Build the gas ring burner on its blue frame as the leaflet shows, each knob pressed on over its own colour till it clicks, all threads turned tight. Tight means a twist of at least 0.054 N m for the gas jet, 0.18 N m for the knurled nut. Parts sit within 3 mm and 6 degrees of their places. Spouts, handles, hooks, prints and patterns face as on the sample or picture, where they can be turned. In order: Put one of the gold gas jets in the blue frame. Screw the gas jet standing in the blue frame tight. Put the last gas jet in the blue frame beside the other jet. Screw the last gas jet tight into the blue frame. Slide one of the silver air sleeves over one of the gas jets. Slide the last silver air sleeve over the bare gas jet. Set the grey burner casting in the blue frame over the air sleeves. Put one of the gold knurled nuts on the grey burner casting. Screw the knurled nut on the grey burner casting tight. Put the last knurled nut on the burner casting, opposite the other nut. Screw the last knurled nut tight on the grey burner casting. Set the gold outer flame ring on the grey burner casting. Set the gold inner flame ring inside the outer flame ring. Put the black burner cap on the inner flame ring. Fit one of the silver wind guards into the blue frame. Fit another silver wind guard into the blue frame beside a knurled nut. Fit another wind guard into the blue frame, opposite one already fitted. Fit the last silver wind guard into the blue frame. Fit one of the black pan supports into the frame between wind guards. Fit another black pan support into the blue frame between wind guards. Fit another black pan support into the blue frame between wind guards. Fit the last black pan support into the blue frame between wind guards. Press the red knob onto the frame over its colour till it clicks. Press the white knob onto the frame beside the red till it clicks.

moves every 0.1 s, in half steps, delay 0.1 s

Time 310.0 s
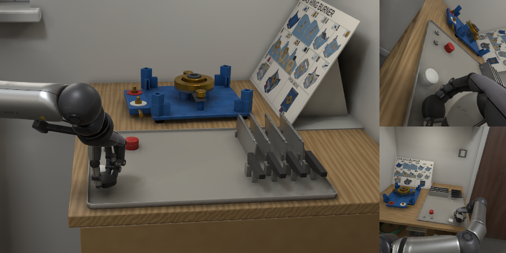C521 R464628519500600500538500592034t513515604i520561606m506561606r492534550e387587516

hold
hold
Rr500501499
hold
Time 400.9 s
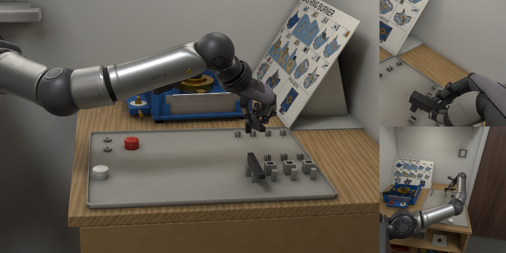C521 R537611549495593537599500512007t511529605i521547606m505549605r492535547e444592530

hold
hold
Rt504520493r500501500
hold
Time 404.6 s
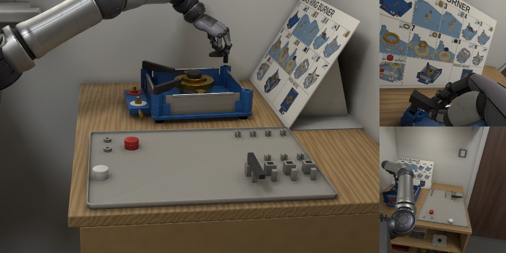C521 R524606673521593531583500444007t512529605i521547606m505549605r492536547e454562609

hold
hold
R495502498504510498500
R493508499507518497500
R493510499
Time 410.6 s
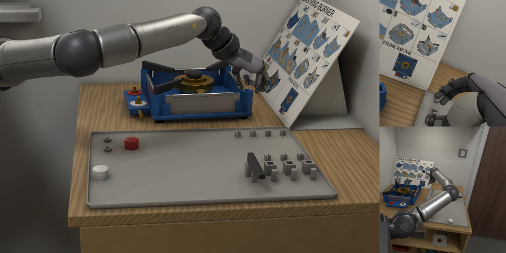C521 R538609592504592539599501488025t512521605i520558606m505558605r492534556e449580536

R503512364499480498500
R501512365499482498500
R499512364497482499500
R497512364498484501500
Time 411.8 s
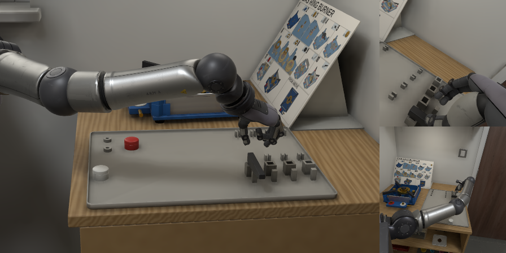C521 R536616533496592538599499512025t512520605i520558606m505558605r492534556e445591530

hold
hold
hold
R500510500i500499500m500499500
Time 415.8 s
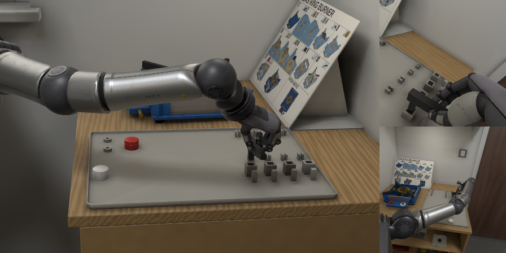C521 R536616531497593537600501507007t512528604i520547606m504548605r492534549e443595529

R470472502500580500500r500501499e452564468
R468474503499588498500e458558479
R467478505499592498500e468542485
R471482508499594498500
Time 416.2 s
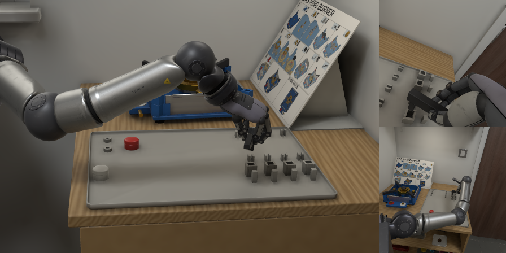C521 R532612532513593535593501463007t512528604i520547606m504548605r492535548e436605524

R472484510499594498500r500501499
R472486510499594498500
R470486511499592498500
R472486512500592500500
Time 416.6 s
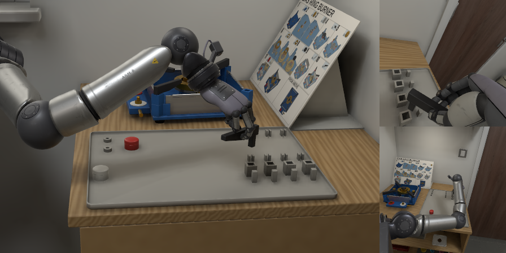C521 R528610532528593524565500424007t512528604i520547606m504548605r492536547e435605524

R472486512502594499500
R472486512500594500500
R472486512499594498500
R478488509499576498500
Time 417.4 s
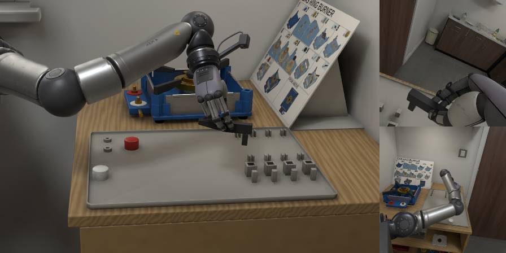C521 R521607534537593494483500401007t512528604i520547606m504548605r492536547e444591530

hold
R500498504
R502502510
R505508522500498500500
R507518538500496500500
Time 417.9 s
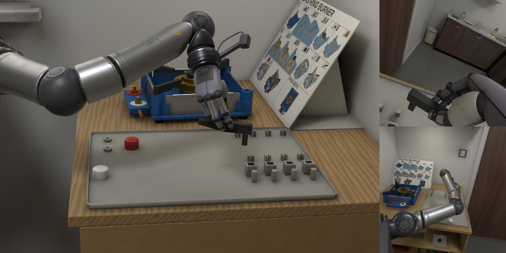C521 R521608535537593494483500401007t512528604i520547606m504548605r492536547e445591530

R509528551500496500500
R507534558
R503538558500500500500
R499536553500506500500e513468521
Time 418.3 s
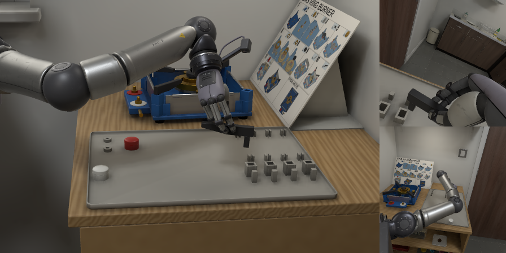C521 R523613543537593494485500401007t512528604i520547606m504548605r492536547e447588532

R494532542500512500500e513458521
R489522526500518500500e509444520
R485514511500524500500e505436522
R483502496500530500500e502420530
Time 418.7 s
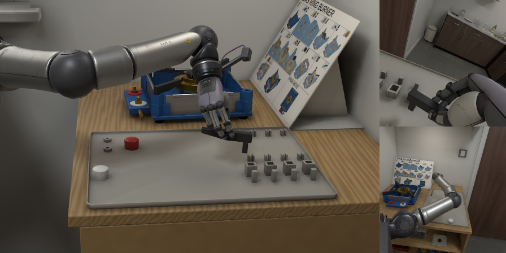C521 R523618549537593492479500402007t512528604i520547606m504548605r492536547e449583535

R480490484500538500500e499406539
R479474472500544500500e496396552
R480458463500550500500e494398563
R482444458500552500500e494406572
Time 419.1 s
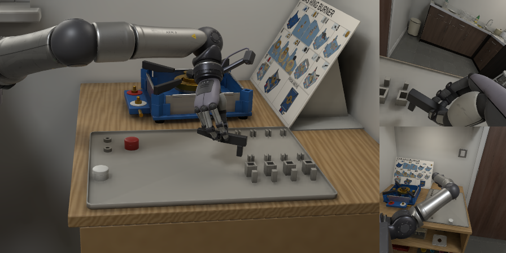C521 R520618547534593485461500408007t512528604i520547606m504548605r492536547e449568541

R482434458500550500500e495422576
R484428461500546500500e497440571
R486428467500540500500e500458561
R488438472500532500500e503474549
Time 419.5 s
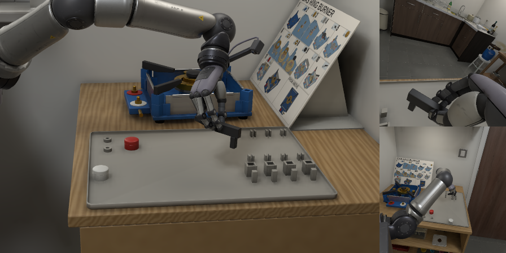C521 R517608540528593476436500423007t512528604i520547606m504548605r492536547e448554553

R492454482500522500500e504486535
R493470490500514500500e504494520
R496484495e502498510
hold
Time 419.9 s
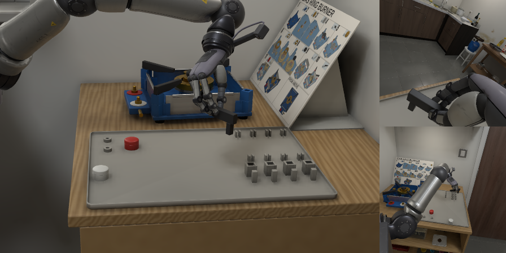C521 R516600536524593472425500434007t512528604i520547606m504548605r492536547e448551560

hold
Ri498490496m500494498
hold
hold
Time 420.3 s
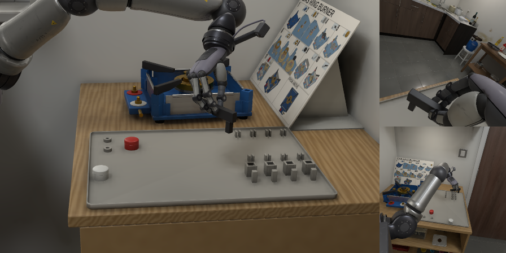C521 R516599535524593472424500435007t512528604i519547606m504549605r492536547e449550560

B500500504
B501499514
B502498529
B502497543
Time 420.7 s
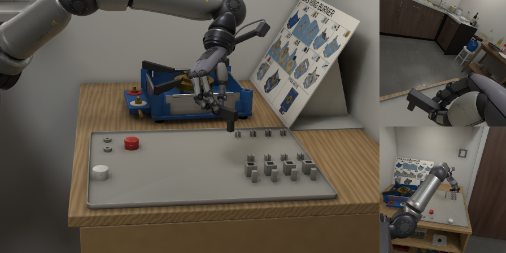C521 R517599539525593472426500433007t512528604i519547606m504549605r492536547e451550564

B503496555
B504496564
Rt503517494m500493497 B504495571
B504495575
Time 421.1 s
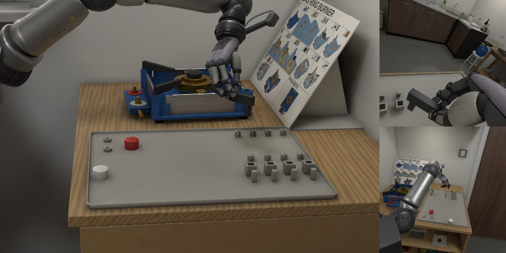C521 R527599562528593476436500423007t512528604i519547606m504549605r492536547e456550575

B505495577
B505496574
B504496569
B503496561
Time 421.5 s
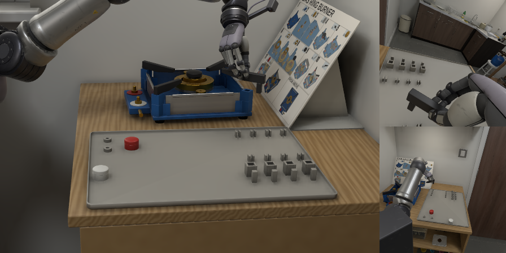C521 R535599604533593484456500410007t512528604i519547606m505549605r492536547e463550602

B503497550
B502498537
B501499523
B500499510
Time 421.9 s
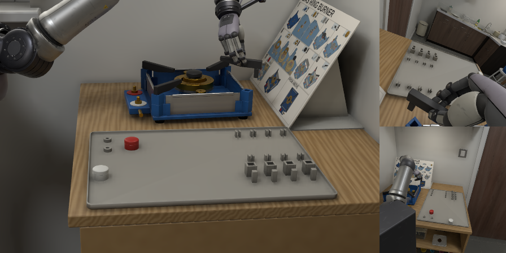C521 R534599626535593488468500405007t512528604i519547606m505549605r492536547e464550613

hold
hold
hold
hold
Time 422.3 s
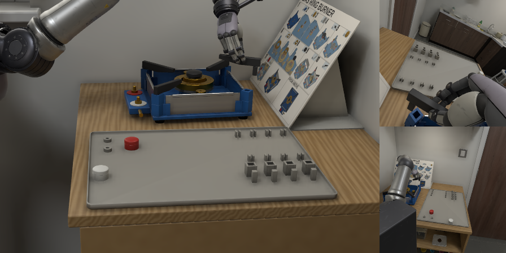C521 R534599629535593489470500405007t512528604i519547606m505549605r492536547e464550614

R494504502500508500500e500504515
R490512502500520500500e500508530
R487524505499534498500e501518549
R483530507499544498500e505528557
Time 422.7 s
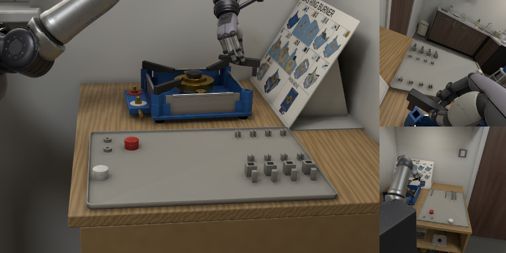C521 R534600629535593487466500406007t512528604i519547606m505549605r492536547e464551616

R483532507499544498500e506532556
R485526506500536500500e506530545
R489514505500524500500e504522529
hold
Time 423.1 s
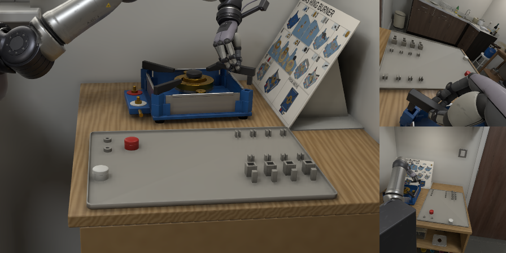C521 R531606630531593479445500417007t512528604i519547606m505549605r492536547e465555625

hold
R496498500
hold
hold
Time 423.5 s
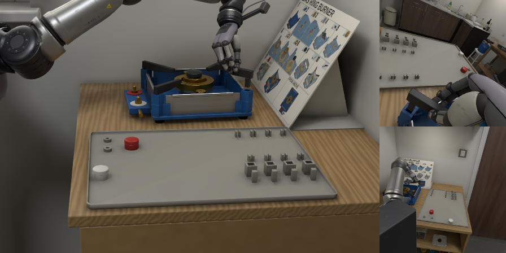C521 R531607630530593477440500420007t512528604i519547606m505549605r492536547e465557627

R497502499497500499500
R498508496494502501500
R498510496e501514517
R497510499e499510518
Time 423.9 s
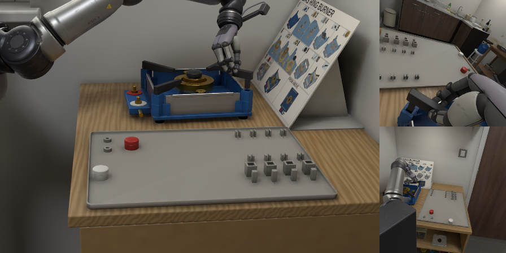C521 R531608629529592475440498420007t512528604i519547606m505549605r492536547e465558628

R498508501e496506517
R496508500e497502512
R497506499
hold
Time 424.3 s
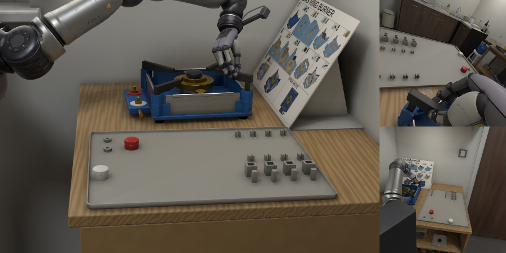C521 R531610630529592475440497420007t512528604i519547606m505548605r492536547e465558630

hold
Rt504517494m500492496
hold
hold
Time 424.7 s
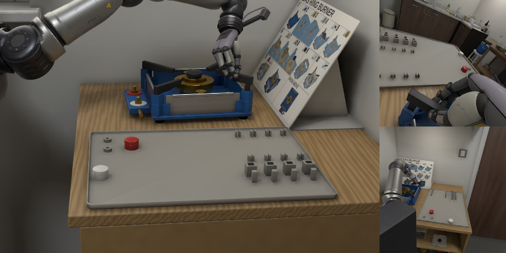C521 R531610630529592475440497420007t512528604i519547606m505548605r492536547e465558631

R496504500
R496512500
R497518499e498508512
R497520499e498508516
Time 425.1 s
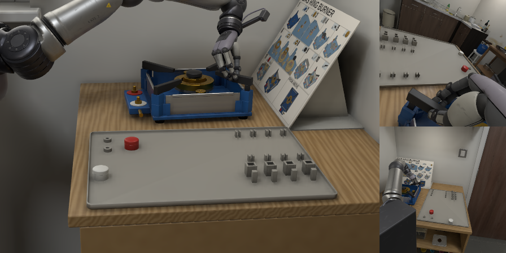C521 R531611630529592475440497420007t512528604i519547606m505548605r492536547e465559631

R497514499e498508516
R497510499e498506512
R497504499
hold
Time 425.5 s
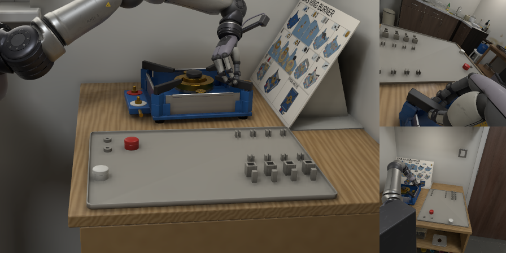C521 R531614630529592475440497420007t512528604i519547606m505548605r492536547e464560633

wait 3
Rt502513495i499493497m500495497
R497496499t501504499i500497499m500498499
Rt500499500i500501500m500501500
Rt500498500i500502500m500502500
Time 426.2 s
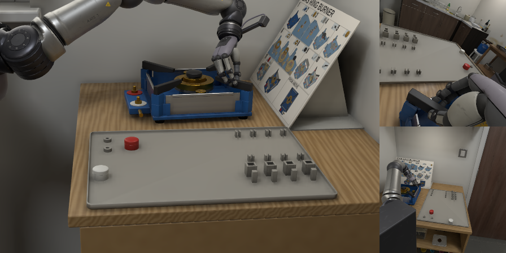C521 R531615630529592475440497420009t512527605i520548606m505549605r492536547e464560633

R497496499t500497500i499503500m500503500
Rt500496500i499504500m500504500
Rt501496500i500507500m500505500r500499504
Rt501498500m500504500r500498505
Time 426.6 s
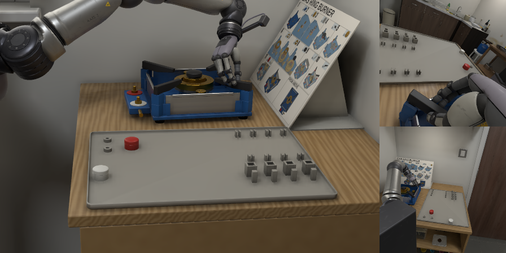C521 R531614630529592475439497420018t512523605i519553606m505553605r492535548e464560633

Ri501503500r500498505
R498486501t500492500i501509500m500509500r500499504
R498470501t500488500i500512500m500513500r500500503
R497456499
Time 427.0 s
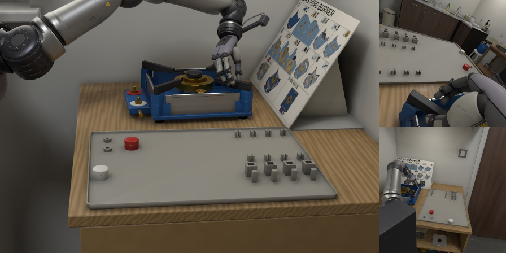C521 R531613630529592475439497420029t513518605i520560606m506560605r492533554e464560633

R497450499r500500501
R497460499r500500501
hold
hold
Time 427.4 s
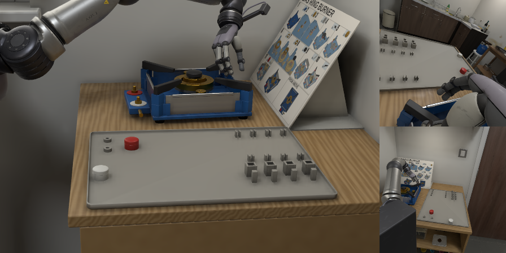C521 R531606630529592475440497420045t513510604i519568606m506568605r492533555e463558633

hold
hold
B500500499
B499500493
B498501484
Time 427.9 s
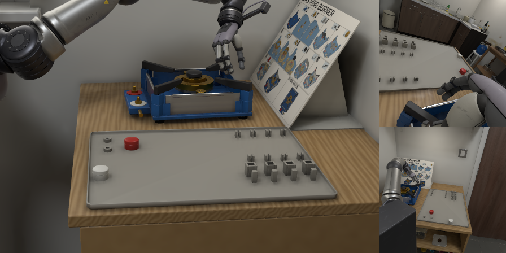C521 R531606629529592474439497421045t513510604i519568606m506568605r492534555e463558632

B496502474
R497496497 B495502464
B494503455
B493503447
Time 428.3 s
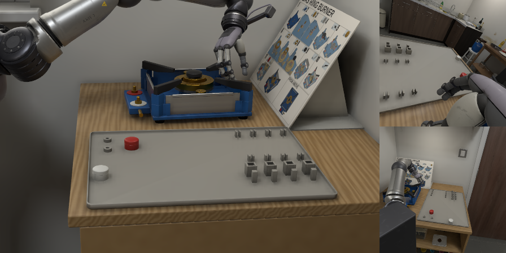C521 R531606614527592472433497426045t513510604i519568606m506568605r492534555e464558625

B492504439
B492504433
B491505427
B490505423
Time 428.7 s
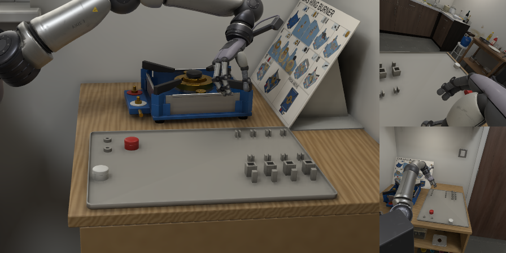C521 R528606581521592468420497439045t513510604i519568606m506568605r492534555e464558605

B489505420
B490506418
B490506416
B489506416
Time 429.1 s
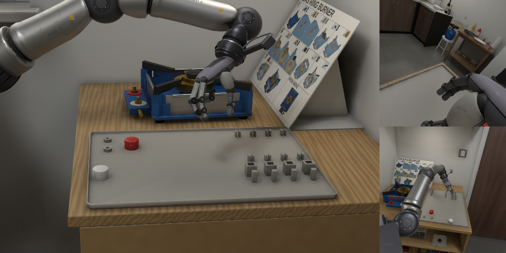C521 R514606540513592464408497460045t513510604i519568606m506568605r492534555e458558579

B489505418
B490505420
B491505424
B491505429
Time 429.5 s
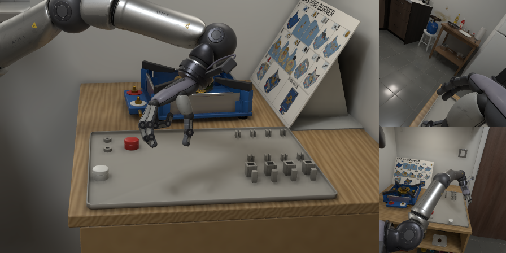C521 R491606503504592462402497483045t513510604i519568606m506568605r492534555e446558555

B491504435
B492503442
B494503450
B495503458
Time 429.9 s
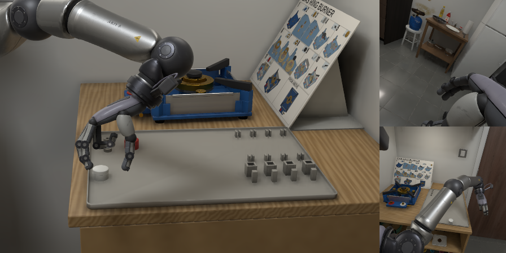C521 R466606477497592462400497503045t513510604i519568606m506568605r492534555e429558535

B496502467
B497501477
B498501486
hold
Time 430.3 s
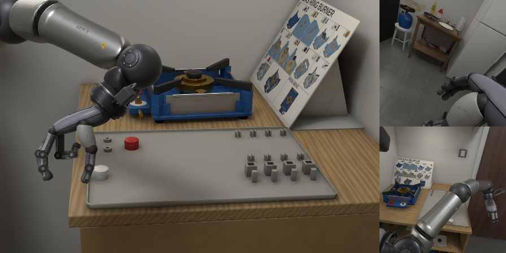C521 R455606469494592462401497510045t513510604i519568606m506568605r492534555e423558529

hold
hold
hold
hold
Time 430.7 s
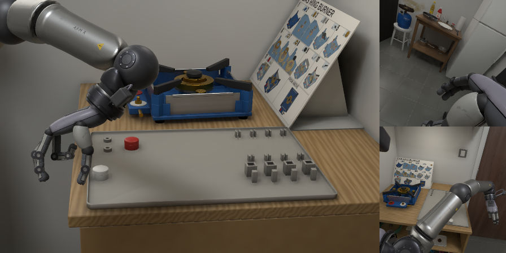C521 R455606469493592462401497511045t513510604i519568606m506568605r492534555e423558529

hold
R499506503e500510500
R499522503e500524500
R499540503e502542499
R498554501e502552499
R498558501e502556499
